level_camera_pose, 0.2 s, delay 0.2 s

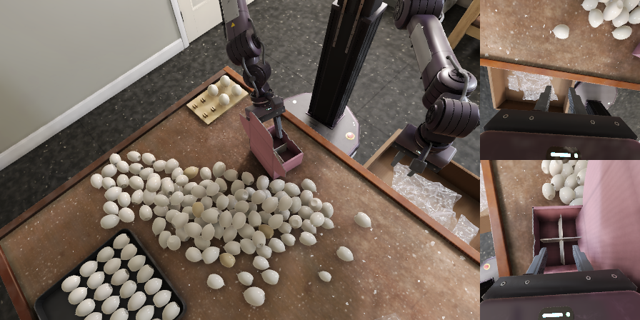R 44 760 483, 18 86 -47, -85 -10 -52, 50. L 372 675 327, 0 100 0, -74 0 68, 34. Base. Camera 1590, -6 88 47, 100 7 0
R511690371518586453415490448050 L593669332500600500426500568034 B500500500

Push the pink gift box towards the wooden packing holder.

R509679380514590460411494455050 L585669334498600499429500570034
